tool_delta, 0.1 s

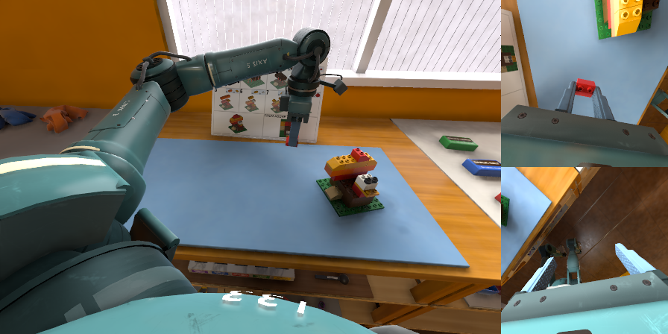R 454 115 -20, 0 100 0, 79 0 -61, 110. L 115 276 436, -1 100 0, -22 0 -98, 30. Base. Head 38 41. Camera 415, 0 66 75, 100 0 0

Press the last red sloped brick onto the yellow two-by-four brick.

R500500500 L564513487500501471470 B500500500 E500500
